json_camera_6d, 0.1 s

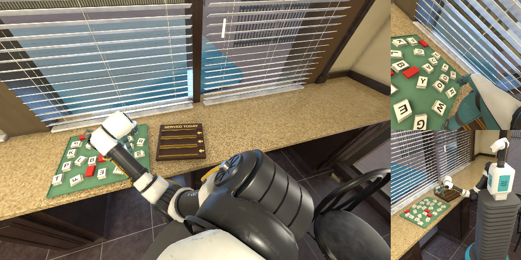R -305 47 690, -2 67 74, -40 -68 61, 96, tips 15 -12 123, 23 106 124, 6 106 125, -10 40 67, -21 39 59. Base. Head -56 46. Camera 677, 0 -69 -72
{"arm": {"position": [-0.305, 0.047, 0.690], "rotation": [-0.918, 0.281, -0.279, -0.395, -0.682, 0.615], "gripper": 0.096, "thumb": [0.015, -0.012, 0.123], "index": [0.023, 0.106, 0.124], "middle": [0.006, 0.106, 0.125], "ring": [-0.010, 0.040, 0.067], "little": [-0.021, 0.039, 0.059]}, "base": [0.000, 0.000, 0.000], "head": [-0.978, 0.800]}

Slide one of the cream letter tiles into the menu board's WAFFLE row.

{"arm": {"position": [-0.305, 0.053, 0.689], "rotation": [-0.932, 0.260, -0.254, -0.363, -0.674, 0.643], "gripper": 0.096, "thumb": [0.015, -0.012, 0.123], "index": [0.023, 0.106, 0.124], "middle": [0.005, 0.106, 0.125], "ring": [-0.010, 0.040, 0.067], "little": [-0.022, 0.038, 0.059]}, "base": [0.000, 0.000, 0.000], "head": [-0.975, 0.800]}
